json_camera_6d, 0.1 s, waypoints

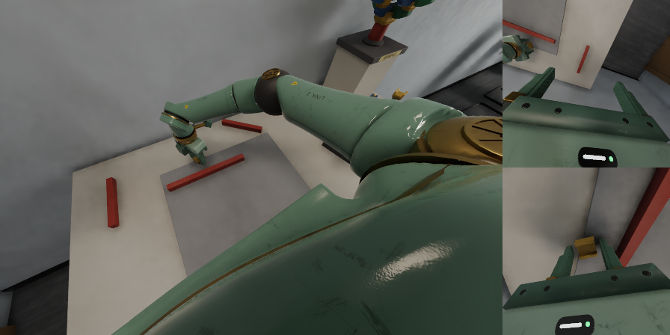R -210 -37 658, 1 52 86, 81 50 -31, 48. L -438 -40 182, 0 52 85, -82 48 -29, 110. Base. Head -34 59. Camera 574, 0 -52 -85
{"right": {"position": [-0.210, -0.037, 0.658], "rotation": [0.586, -0.697, 0.412, 0.810, 0.497, -0.312], "gripper": 0.048}, "left": {"position": [-0.438, -0.040, 0.182], "rotation": [0.567, 0.702, -0.430, -0.824, 0.485, -0.294], "gripper": 0.110}, "base": [0.000, 0.000, 0.000], "head": [-0.601, 1.024]}

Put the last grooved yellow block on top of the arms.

{"right": {"position": [-0.209, -0.035, 0.662], "rotation": [0.586, -0.698, 0.411, 0.810, 0.498, -0.310], "gripper": 0.048}, "left": {"position": [-0.437, -0.040, 0.182], "rotation": [0.567, 0.705, -0.427, -0.824, 0.484, -0.294], "gripper": 0.110}, "base": [0.000, 0.000, 0.000], "head": [-0.597, 1.018]}
